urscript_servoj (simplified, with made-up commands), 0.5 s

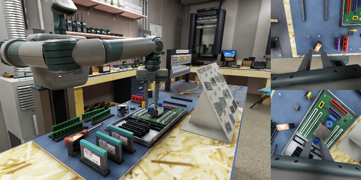R joints 89 3 -84 77 -92 95 134, 623 91 81, 0 0 -100, 86 51 0, 30. L joints 110 79 -100 133 100 -95 -117, 404 405 117, 0 0 -100, 16 -99 0, 32. Torso joints 635. Camera 993 -475 325, -61 75 -24, 78 63 0
right: servoj([1.5619, 0.0457, -1.4656, 1.3512, -1.6037, 1.6647, 2.3385])
right: rq_move(195)
left: servoj([1.9256, 1.3840, -1.7419, 2.3208, 1.7379, -1.6550, -2.0388])
left: rq_move(191)
set_torso([0.635])

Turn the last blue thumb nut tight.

right: servoj([1.5714, 0.0446, -1.4800, 1.3503, -1.5930, 1.6543, 1.1100])
